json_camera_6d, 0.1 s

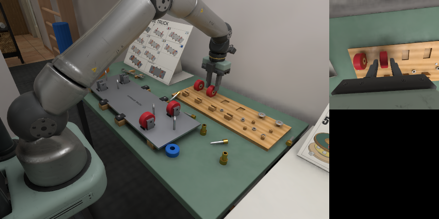R 209 -101 875, -1 84 55, 64 43 -64, 35. Base. Camera 423, 1 -84 -55
{"arm": {"position": [0.209, -0.101, 0.875], "rotation": [0.769, -0.343, 0.540, 0.639, 0.429, -0.638], "gripper": 0.035}, "base": [0.000, 0.000, 0.000]}

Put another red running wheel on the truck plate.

{"arm": {"position": [0.209, -0.102, 0.875], "rotation": [0.769, -0.343, 0.540, 0.639, 0.429, -0.638], "gripper": 0.012}, "base": [0.000, 0.000, 0.000]}
